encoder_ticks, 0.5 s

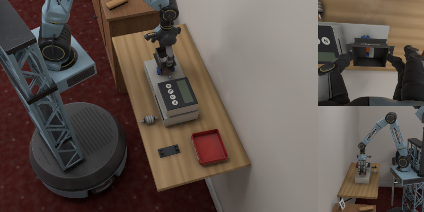R joints 32 14 3 127 0 38 -99, 483 -238 987, 1 1 -100, 35 94 1, 91, tips 0 -62 176, 30 99 175, 0 53 178, -30 99 175. Torso joints 484. Camera -233 -1074 2230, 35 42 -84, 80 -60 3
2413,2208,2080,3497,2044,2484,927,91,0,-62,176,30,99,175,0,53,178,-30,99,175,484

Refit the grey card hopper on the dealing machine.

2431,2225,2070,3497,2039,2465,907,76,0,-39,174,30,99,175,0,20,172,-30,99,175,484
